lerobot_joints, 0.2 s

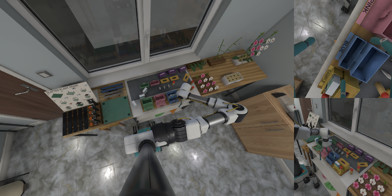R joints 31 92 -61 133 69 -66 42, 339 -432 869, 0 0 -100, 100 6 0, 154, tips 0 -84 199, 72 42 199, -72 42 200. Torso joints 431. Base. Camera 34 -24 1930, 35 -8 -93, -22 -97 -1
{"j1.pos": 30.7, "j2.pos": 92.2, "j3.pos": -61.4, "j4.pos": 132.7, "j5.pos": 68.7, "j6.pos": -66.2, "j7.pos": 41.9, "grip.pos": 88, "thumb_x.pos": 0.0, "thumb_y.pos": -84.2, "thumb_z.pos": 199.5, "index_x.pos": 72.3, "index_y.pos": 41.7, "index_z.pos": 199.1, "middle_x.pos": -71.9, "middle_y.pos": 41.6, "middle_z.pos": 199.8, "t1.pos": 430.6, "forward.pos": 0.0, "left.pos": 0.0, "turn_left.pos": 0.0}

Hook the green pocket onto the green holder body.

{"j1.pos": 31.7, "j2.pos": 93.3, "j3.pos": -60.2, "j4.pos": 133.7, "j5.pos": 71.0, "j6.pos": -67.5, "j7.pos": 41.4, "grip.pos": 88, "thumb_x.pos": 0.0, "thumb_y.pos": -84.1, "thumb_z.pos": 199.5, "index_x.pos": 72.8, "index_y.pos": 41.0, "index_z.pos": 199.0, "middle_x.pos": -71.8, "middle_y.pos": 41.7, "middle_z.pos": 199.8, "t1.pos": 430.5, "forward.pos": 0.0, "left.pos": -0.1, "turn_left.pos": 0.0}
